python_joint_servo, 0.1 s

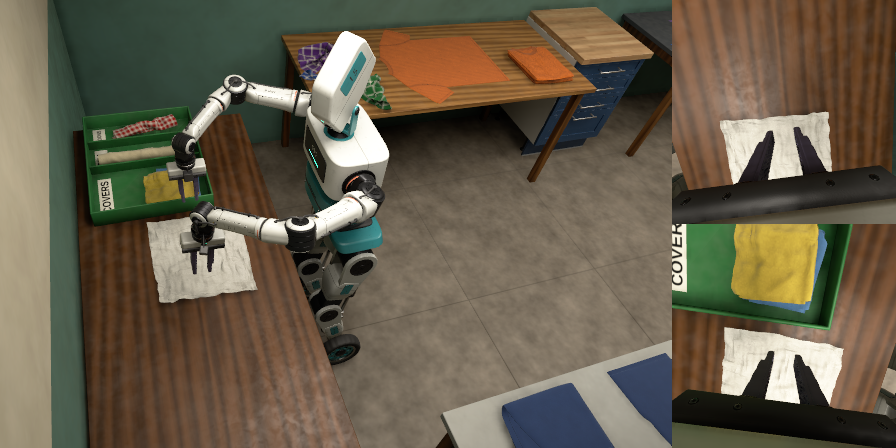R joints 97 26 -106 74 100 -80 -43, 554 -162 141, 0 0 -100, -100 1 0, 36. L joints 105 29 -113 75 104 -76 -48, 576 193 172, 8 0 -100, 100 -1 8, 36. Torso joints 393. Base. Camera 687 1254 1606, -31 -59 -74, -93 34 12
right.servo_j([1.699, 0.459, -1.847, 1.293, 1.744, -1.394, -0.757])
right.gripper.move(0.036)
left.servo_j([1.831, 0.509, -1.969, 1.308, 1.814, -1.320, -0.843])
left.gripper.move(0.036)
torso.move(0.393)
base.move(0.000, 0.000, 0.000)

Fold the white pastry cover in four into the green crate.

right.servo_j([1.686, 0.458, -1.848, 1.290, 1.736, -1.384, -0.757])
left.servo_j([1.813, 0.504, -1.969, 1.301, 1.810, -1.312, -0.844])
